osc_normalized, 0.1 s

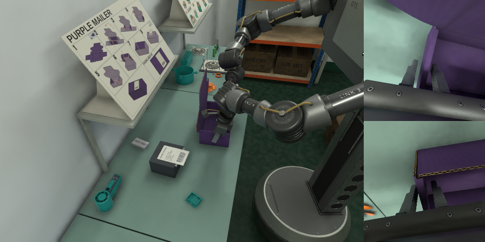R 528 -172 46, 26 -3 -97, 12 99 0, 30. L 573 33 55, 25 -5 -97, -21 -98 0, 30. Base. Camera 670 771 841, 5 -73 -68, -100 -1 -5

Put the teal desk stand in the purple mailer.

[-0.014, -0.004, 0.111, -0.011, -0.038, 0.150, 0.46, -0.006, 0.011, 0.106, -0.002, -0.001, -0.007, 0.46, 0.000, 0.000, 0.000]
